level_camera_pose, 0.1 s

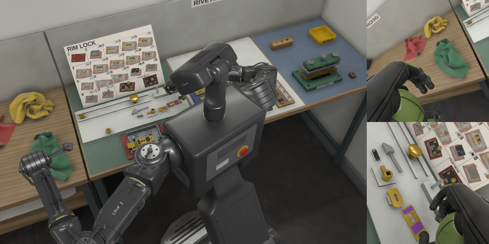R -68 1297 1258, 0 100 0, -84 0 54, 25, tips 16 18 108, 17 73 107, 6 43 74, -10 41 65, -21 39 59. L -481 1069 692, 0 100 1, 60 0 -80, 36, tips 15 -21 125, 24 -72 126, 6 -72 126, -10 -40 66, -22 -39 60. Base. Camera 2169, -2 76 65, 100 2 0
R483824565500600500416500554025t500500500i500500500m500500500r500500500l500500500 L380767423500600501560500420036t500500500i500500500m500500500r500500500l500500500 B500500500

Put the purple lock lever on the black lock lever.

R482825564499600500433499575026t500500499i499503501r500500501l500500501
